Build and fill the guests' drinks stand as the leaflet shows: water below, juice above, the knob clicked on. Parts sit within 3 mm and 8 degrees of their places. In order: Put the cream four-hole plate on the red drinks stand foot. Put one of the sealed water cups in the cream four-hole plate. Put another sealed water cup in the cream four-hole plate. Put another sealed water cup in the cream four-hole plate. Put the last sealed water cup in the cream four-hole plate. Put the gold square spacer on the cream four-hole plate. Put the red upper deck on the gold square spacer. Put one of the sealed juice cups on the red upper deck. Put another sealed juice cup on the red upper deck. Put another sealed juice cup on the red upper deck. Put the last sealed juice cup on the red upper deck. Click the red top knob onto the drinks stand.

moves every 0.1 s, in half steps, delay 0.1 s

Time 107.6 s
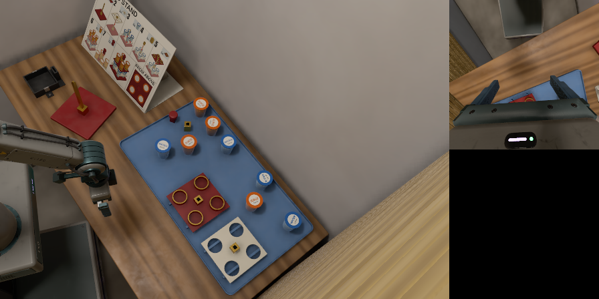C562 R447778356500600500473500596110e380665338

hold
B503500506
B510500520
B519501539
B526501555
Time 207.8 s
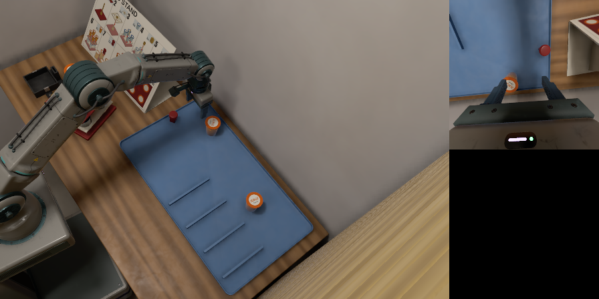C562 R515799446501600501443500582075e442709401

R576530482499508502500
R544534490
R517530498500502500500
R504516500
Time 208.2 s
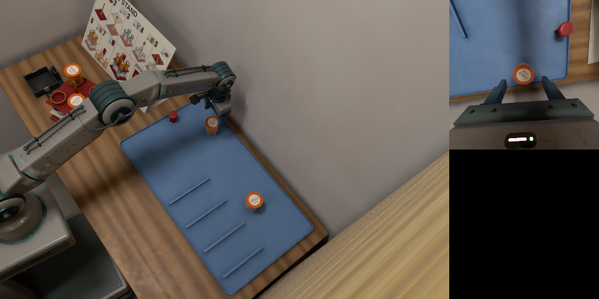C562 R528806443499600500447499585075e454725400

hold
hold
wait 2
R500514500
R498530499
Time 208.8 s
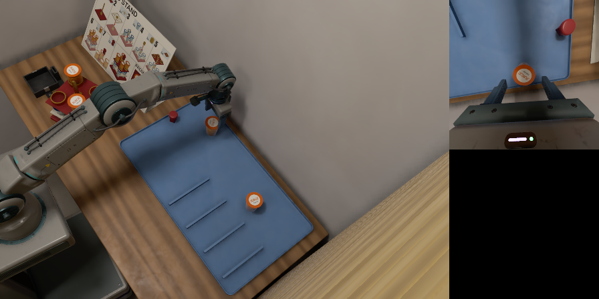C562 R528807443499600500448500585075e455727400

R498542499
R500542500
R501536498
R501526498
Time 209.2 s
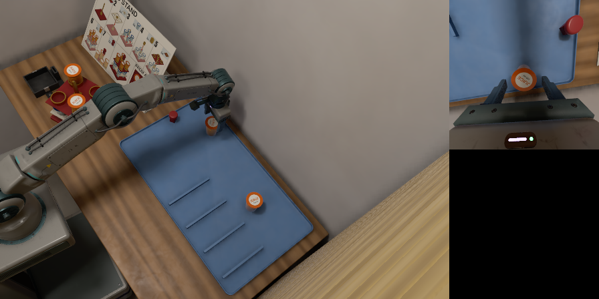C562 R528814443499600500448500585075e455730401

R498514499
hold
hold
hold
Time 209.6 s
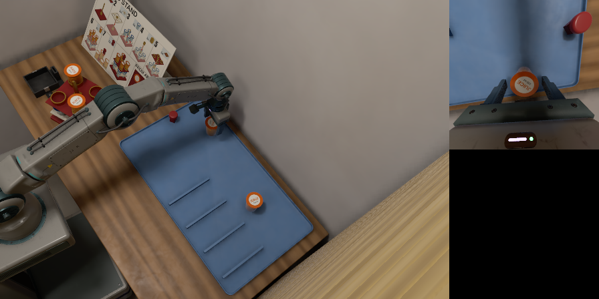C562 R528818443499600500448500585075e456732401

R500498500501500498460
R500498500501500498460
R500498500500500500460
R502500501500500500490
R502496501500500500490
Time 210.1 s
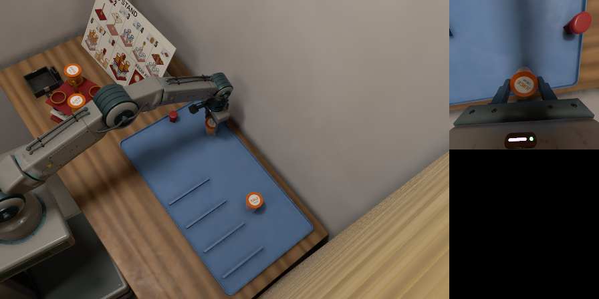C562 R528818443500600500448500585056e456731401

R500478500500500500490
R496458500
R474438502
R451432507
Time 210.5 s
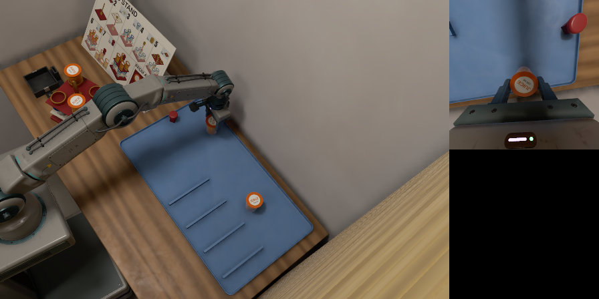C562 R528814443500600500448500585056e455729400

R423442513
R406458515e430414512
R397468515497502501500
R396468517
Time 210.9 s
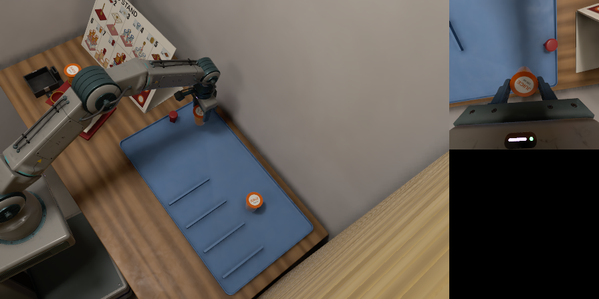C562 R514802445500600501448499585056e444711401

R397468517
R398468516
R396468517
R396468517
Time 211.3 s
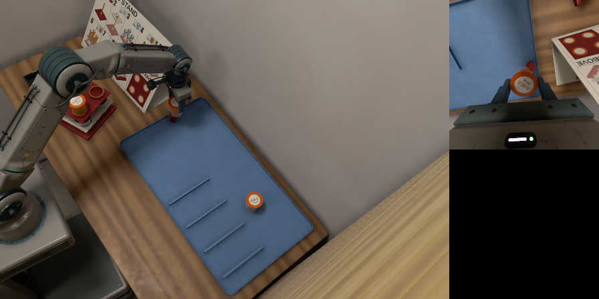C562 R492796449500600500449500586056e429697402

R397468517500502500500
R398470516
R397470515
R397468515
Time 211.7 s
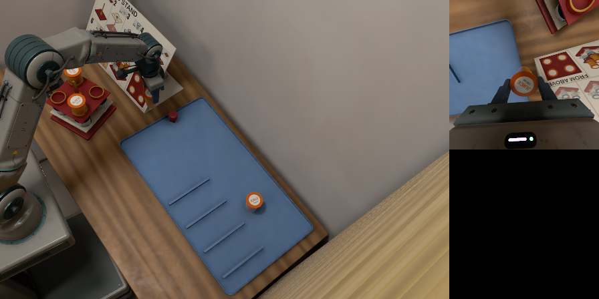C562 R471790453501600500450500586056e415687399

R397468517
R397468517
R397468517499502502500
R398470516
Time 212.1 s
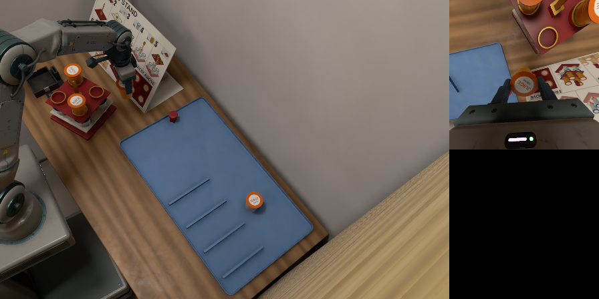C562 R449783457501600500450500586056e403680395

R406476515
R418484513
R445502509
R472518505
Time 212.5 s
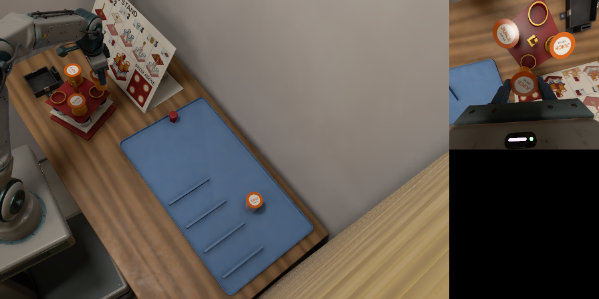C562 R429778460500600500451500587056e394676391

R490520501
hold
hold
hold
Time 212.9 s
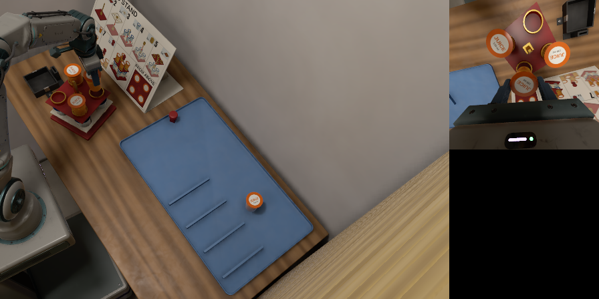C562 R425781461500600499451500587056e393677392

hold
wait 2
R500514500
R498530499
R497538501
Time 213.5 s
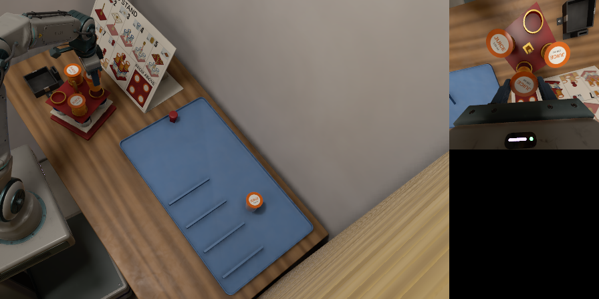C562 R425782461500600500450500587056e394677393

R497536501
R498530499
R501522498
R501510498
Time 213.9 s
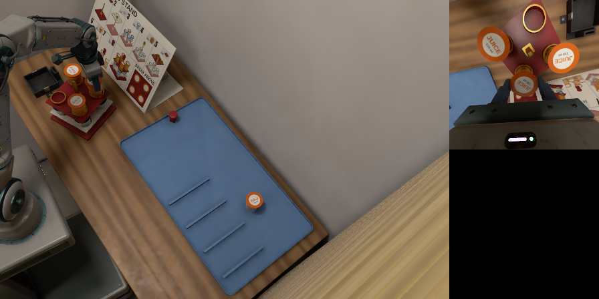C562 R425790461500600499450500587056e394679396

hold
R500500500
hold
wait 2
R500498500501500498519
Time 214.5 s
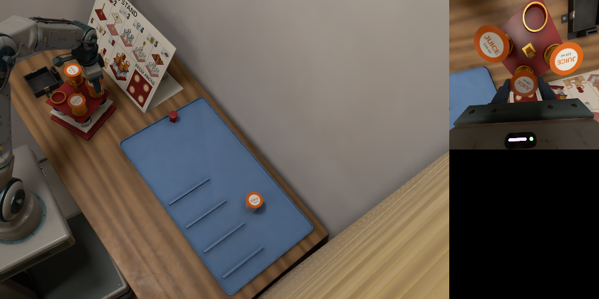C562 R425791461500600500450500587056e395680397

hold
R500500500
hold
R501488498
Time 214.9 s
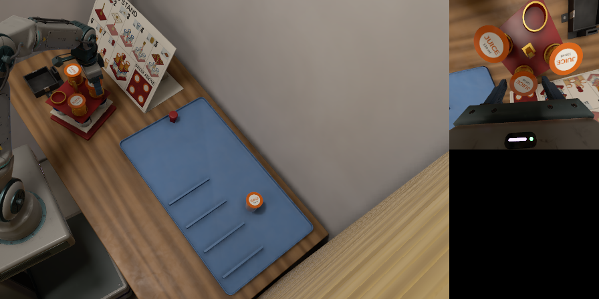C562 R425791461501600500450500587075e394680397

R501464498
R514446491
R538440475
R564458457501500498500
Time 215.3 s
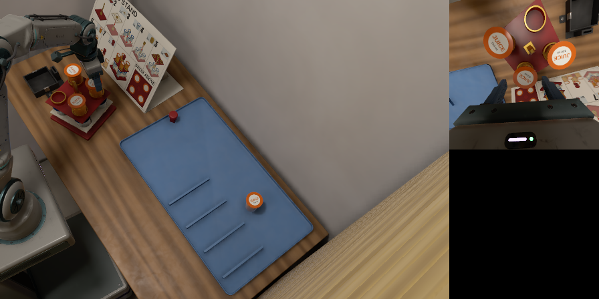C562 R427783460501600500450500587075e394678394

R584488445
R593512441501500498500
R597520439502500496500
R595520438
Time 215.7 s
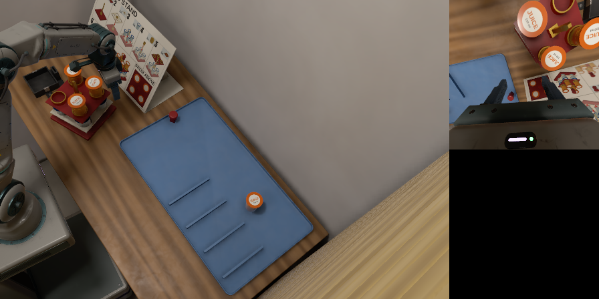C562 R444781448502600501450500587075e399675388

R595520438502500496500e534506496
R597522439502498496500e535508498
R597520439
R597518439502500496500
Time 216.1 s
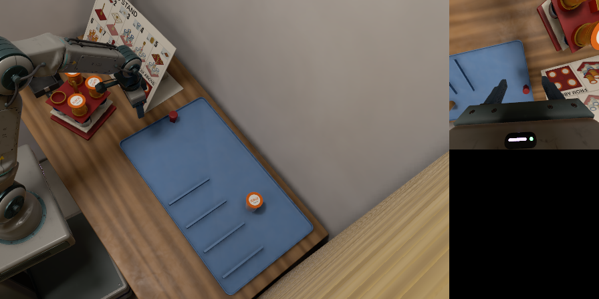C562 R464786435504600503449500586075e406676386

R597520439502500496500
R596520440502500496500
R597518439502500496500
R597518439502500496500
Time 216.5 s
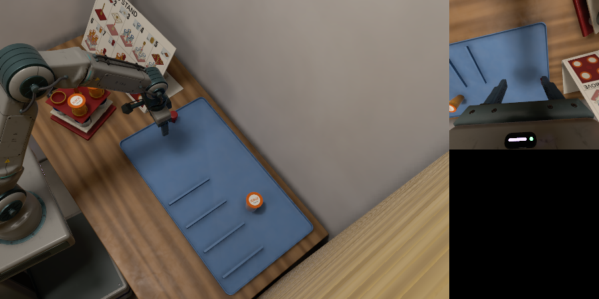C562 R484790422506600504449500586075e417679385

R597520439502500496500
R597520439502500496500
R597520439502500496500
R594518439503500495500
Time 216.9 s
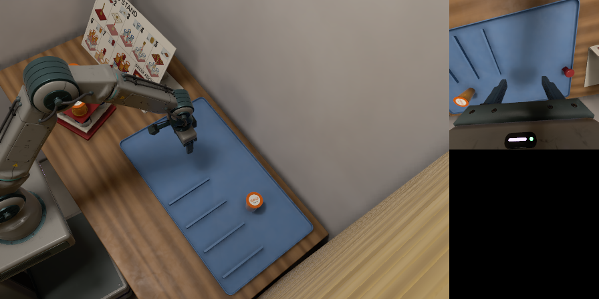C562 R505794408508600505449499586075e430684382

R594518439
R595518438502498496500
R597520439502498496500
R597520439503500495500
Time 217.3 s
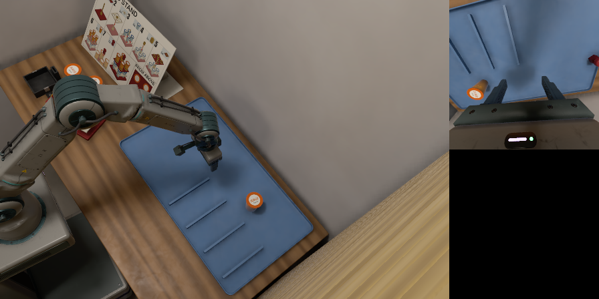C562 R524798395510599507448499586075e443692377

R597520439
R597520439502500496500
R597520439502500496500
R591518440502500496500
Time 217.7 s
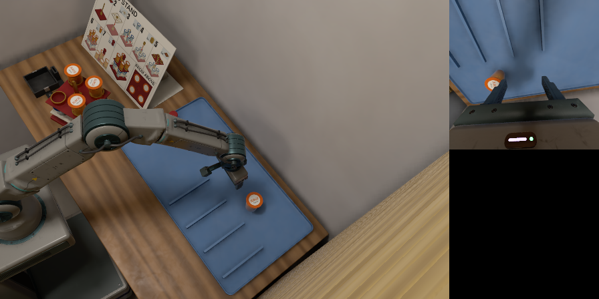C562 R545802382512599508448499586075e457704370

R587518444502500496500
R573516453502500496500
R553512465502500496500
R531504480
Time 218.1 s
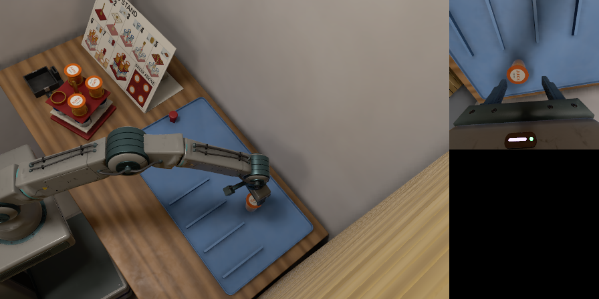C562 R561806371514599509448499586075e468719363

R515500492
hold
hold
hold
R500500500
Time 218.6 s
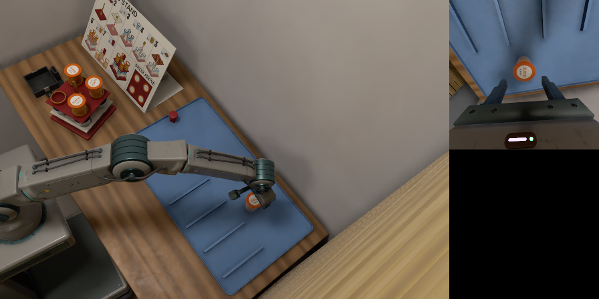C562 R564806369515598510448499586075e471724360

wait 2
R498516499
R497532501
R497544501
R497544501
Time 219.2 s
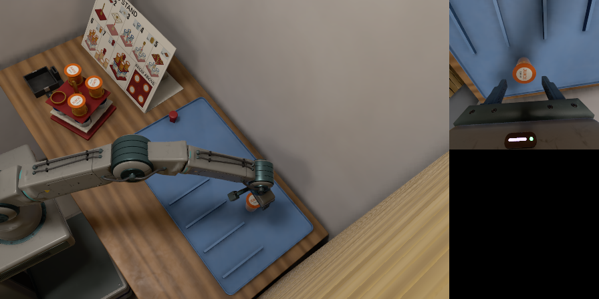C562 R564810369515598509448499586075e471725361

R498538499
R500526500
R500512500
hold
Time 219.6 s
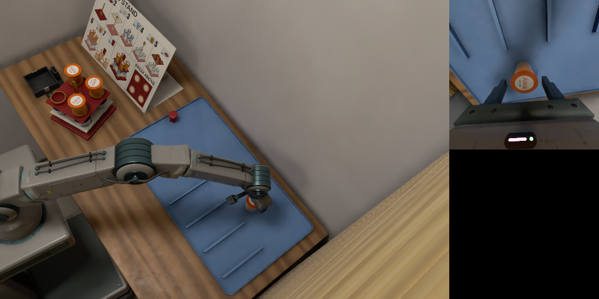C562 R564817369515598510448499585075e472729361

hold
R500500500498500499460
R500500500498500499460
R500500500500500500460
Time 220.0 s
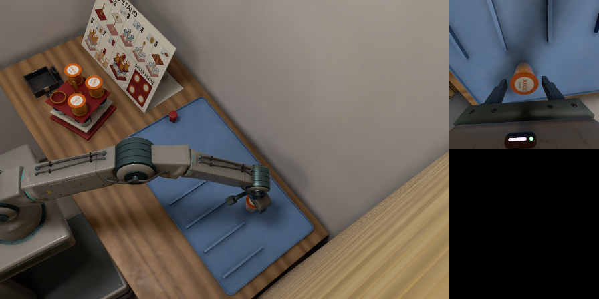C562 R564818369515598509448500586058e472729361

R500500500500500500490
R500496500500500500490
R500476500500500500490
R500452500
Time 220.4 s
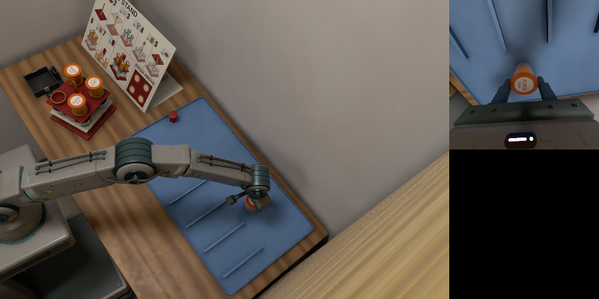C562 R563817369515599509448500586056e472729361

R494424503
R484406509
R460406519e457420520
R436420529
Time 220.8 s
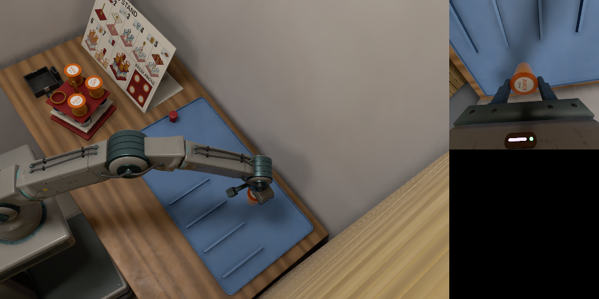C562 R561801370515598509448500586056e469720361

R417442540
R407462543
R400476546
R398480550
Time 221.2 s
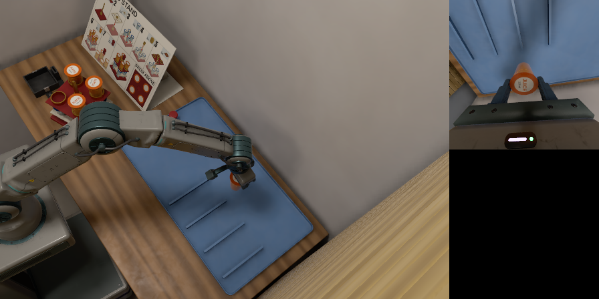C562 R544790379515598509448500586056e455701367

R398480550
R399480548
R399480548
R399480548
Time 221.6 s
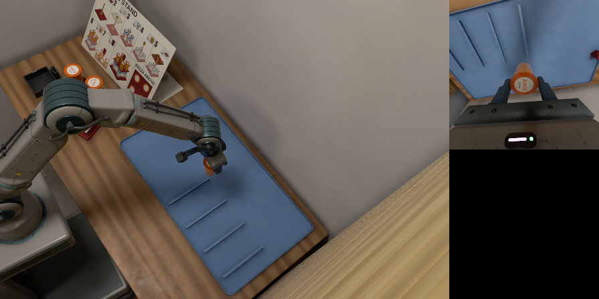C562 R523786389515598509448500586056e440687371

R399482548
R399482548
R399480548500502500500
R399480548
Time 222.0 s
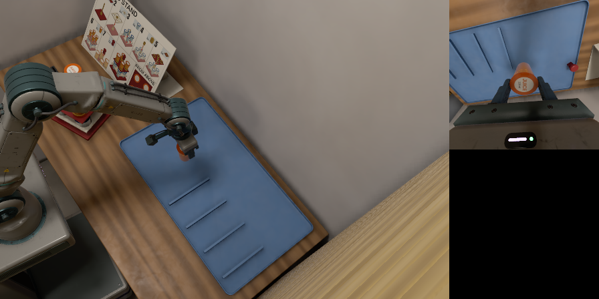C562 R502783400515598509449500586056e424677372

R399480548
R399480548
R399480548
R399482548
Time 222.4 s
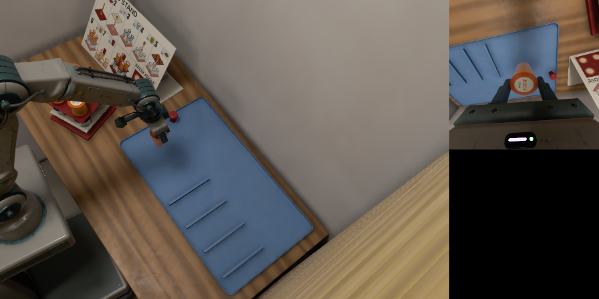C562 R481779410516598509449500586056e410671370

R401482549
R401482549
R400480546
R400480546
